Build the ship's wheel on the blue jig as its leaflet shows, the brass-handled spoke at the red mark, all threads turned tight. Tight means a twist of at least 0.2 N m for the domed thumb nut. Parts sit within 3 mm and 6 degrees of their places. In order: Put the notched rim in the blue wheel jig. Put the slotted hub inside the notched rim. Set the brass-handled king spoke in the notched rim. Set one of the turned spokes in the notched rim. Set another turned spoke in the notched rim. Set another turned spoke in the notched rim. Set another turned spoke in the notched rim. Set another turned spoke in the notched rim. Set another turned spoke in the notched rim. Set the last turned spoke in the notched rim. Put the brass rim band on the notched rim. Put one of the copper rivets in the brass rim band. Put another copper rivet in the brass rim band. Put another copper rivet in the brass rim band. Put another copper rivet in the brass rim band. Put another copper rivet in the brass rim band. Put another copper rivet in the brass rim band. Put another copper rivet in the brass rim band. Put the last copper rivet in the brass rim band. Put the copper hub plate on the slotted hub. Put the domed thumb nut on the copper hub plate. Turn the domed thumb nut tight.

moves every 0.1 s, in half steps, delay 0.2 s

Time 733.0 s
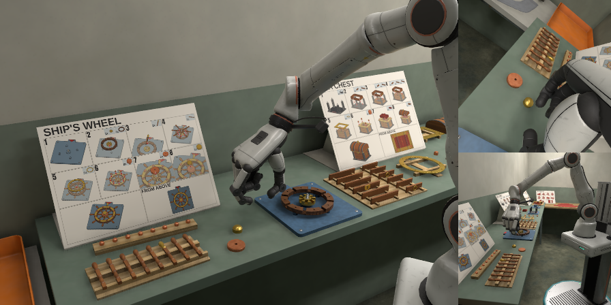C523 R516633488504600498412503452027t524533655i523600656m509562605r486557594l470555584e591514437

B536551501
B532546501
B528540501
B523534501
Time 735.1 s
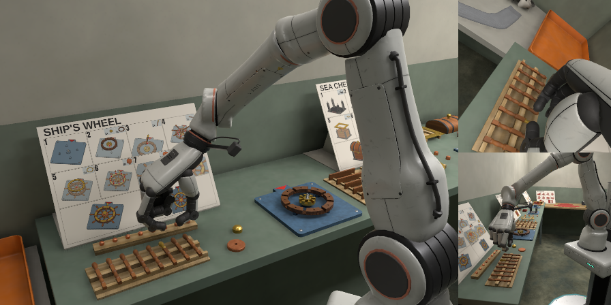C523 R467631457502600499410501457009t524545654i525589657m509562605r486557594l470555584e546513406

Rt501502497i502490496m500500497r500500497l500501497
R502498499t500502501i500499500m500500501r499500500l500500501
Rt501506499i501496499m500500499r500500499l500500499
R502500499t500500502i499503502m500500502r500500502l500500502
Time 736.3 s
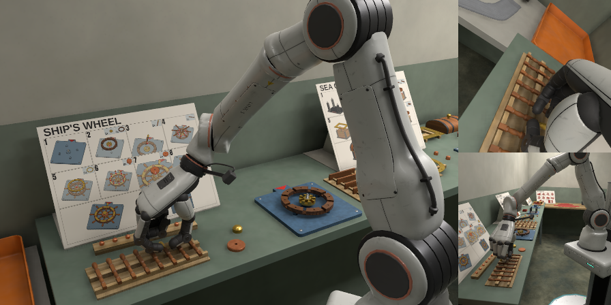C523 R464644454500600500408500460002t525550655i525583657m509561605r486557594l469556585e543515410

hold
hold
hold
Ri501500500m499500500
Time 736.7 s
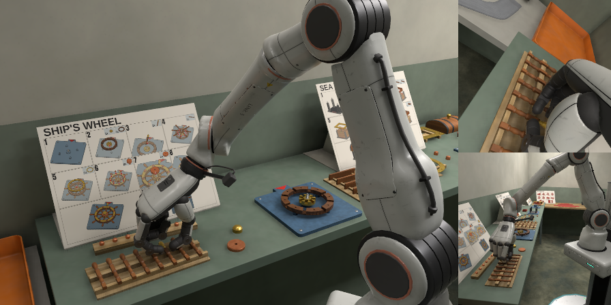C523 R464646454500600500408500460001t525550655i525583657m509561605r486557594l469556585e543515410

hold
hold
Ri499500500m501500500
Rt499504500i499497500
Rt500505500i500495500
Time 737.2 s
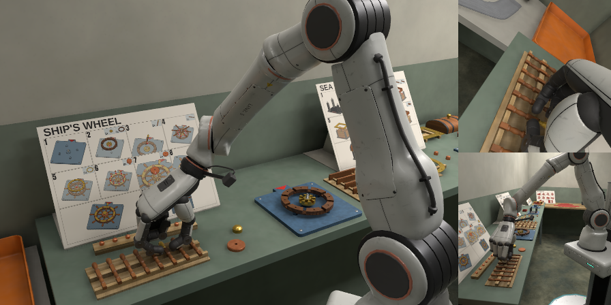C523 R464646454500600500408500460001t525550655i526583657m508561605r486557594l469556585e543515410

Rt500505500
Rt500504500i501495500
Rt500503500i501495500
Rt500499499i500499499
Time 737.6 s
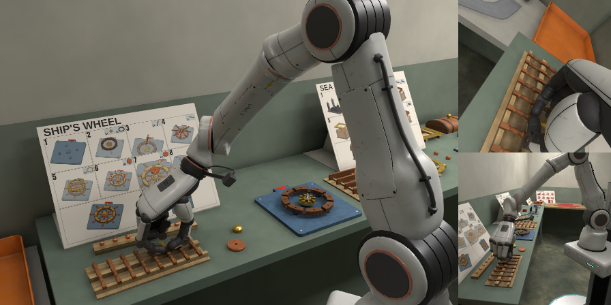C523 R464646454500600500408500460000t525555655i526579657m509561605r486557594l469556585e543515410

Rt501502498i500498498m500500499r500500498l501500498
Rt501505497i500496497m500500495r500500496l501501496
Rt501506497i501495497r500500496
Ri501494497m500500495r500500496l501501496
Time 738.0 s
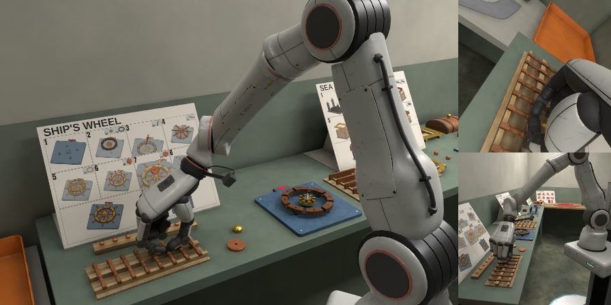C523 R464646454500600500408500460000t524554655i526578657m509561605r486557593l470556584e543515410

Rm500500495r500500496l501501497
Rr500500496l501501497
Rm500500496r500501496l500501497
R502496499m500500496r500501496l500500497
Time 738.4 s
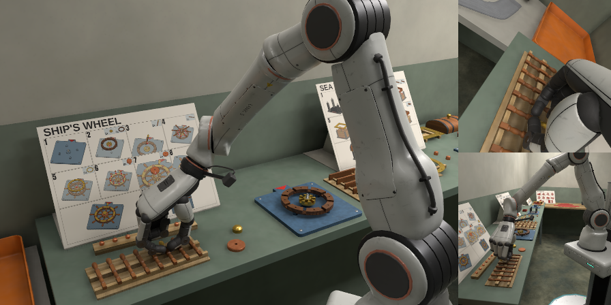C523 R464646454500600500408500460000t524554655i526578657m509562598r486557588l470557579e543515410

R503484501m500500496r500501496l500501497
R506472508m500501496r499501496l500501497
R518462529
R534460555m500502498r499502498l500501498
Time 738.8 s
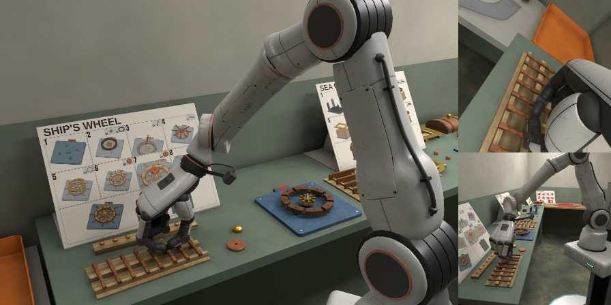C523 R464645454500600500408500460000t524554655i526578657m510562593r486558583l470558575e543515410

R553462582
R567472599
R576480604499502498500m500500499r500502499
R582484603
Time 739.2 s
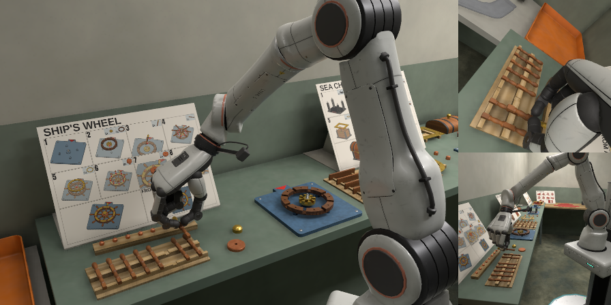C523 R472636469499600501408499460000t524554655i526578657m510564590r486560580l469560572e547515411

R588488596
R592492592
R598496585
R603498583
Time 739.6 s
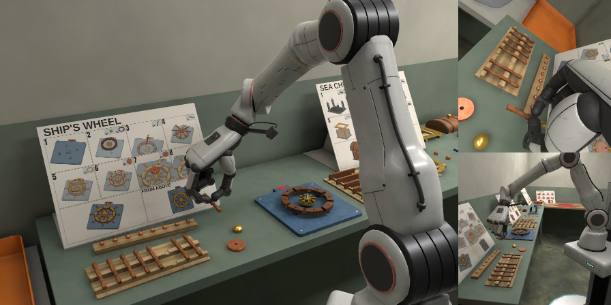C523 R488633488499600500408499461000t524554655i526578657m510564589r486561579l469560572e550518422

R606500575
R608504569
R612508563501502497500
R617510559
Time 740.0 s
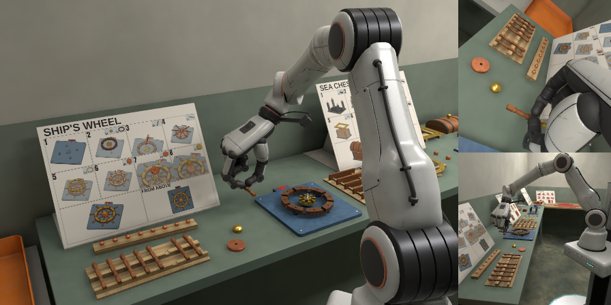C523 R510632507498600500408499461000t524554655i526578657m510564589r486561579l469560572e557524432

R615514551
R604520540
R576526527
R546524514
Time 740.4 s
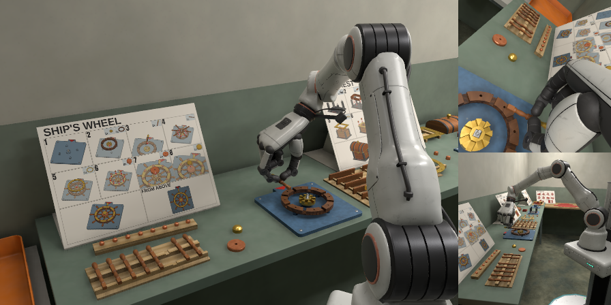C523 R538635521498600500408498462000t524554655i526578657m510564589r486561579l469560572e566531442

R522514505500500496500
R506504499
hold
hold
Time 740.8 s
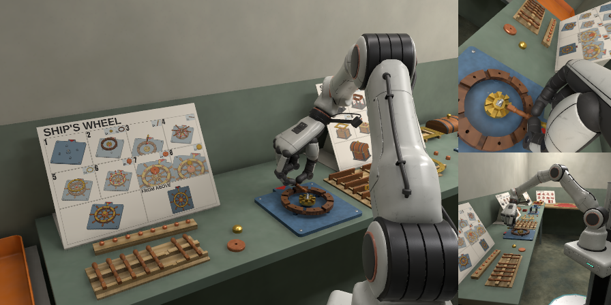C523 R547639525499600499408499462000t524554655i526578657m510564589r486561579l469560572e570536446

hold
hold
R497498499
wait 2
R500500496
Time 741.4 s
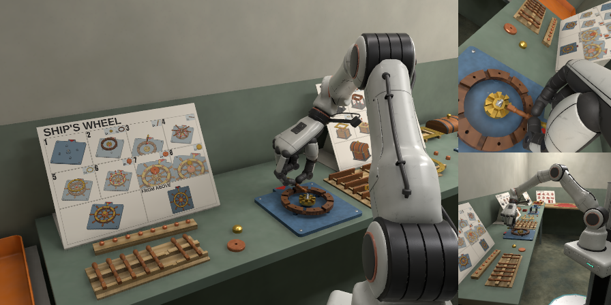C523 R546639525500600500408500462000t524554655i526578657m510564589r486561579l469560572e570536446

R498502495500496500500
R496504495500490500500
R496506495
R497506497
